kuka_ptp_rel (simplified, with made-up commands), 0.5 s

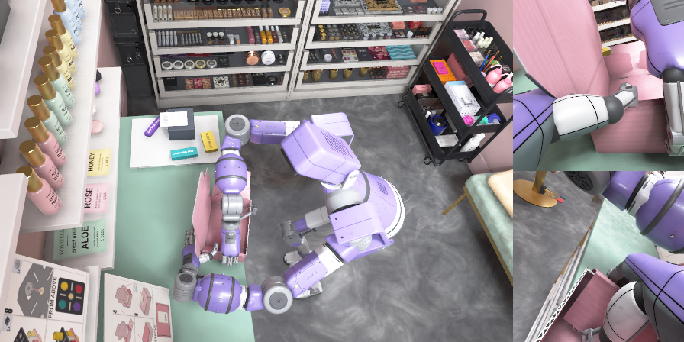R joints 123 19 -97 103 84 -47 6, 453 115 848, 0 -1 -100, 19 98 -1, 38, tips 15 19 125, 21 74 125, 4 71 125, -12 70 122. L joints 94 25 -45 56 104 -94 -54, 559 98 834, -36 -24 -90, -13 97 -20, 69, tips 81 -63 82, 28 -143 98, 4 -153 102, -17 -142 101. Torso joints 320. Base. Camera 566 588 2180, -17 -51 -84, -98 18 8

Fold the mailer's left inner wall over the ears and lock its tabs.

R: PTP_REL {A1 -0.44, A2 -1.34, A3 0.49, A4 -1.78, A5 1.32, A6 -0.16, A7 -1.98}
R: GRIP(0.0)
R: SET_thumb({thumb_x 2.5, thumb_y 25.0, thumb_z -8.9})
R: SET_index({index_x -0.9, index_y -21.1, index_z -6.0})
R: SET_middle({middle_x 0.9, middle_y -14.5, middle_z -4.2})
R: SET_ring({ring_x 0.0, ring_y -4.3, ring_z -1.1})
L: PTP_REL {A1 -0.03, A2 0.04, A3 0.01, A4 0.09, A5 0.01, A6 0.02, A7 0.03}
L: GRIP(73.8)
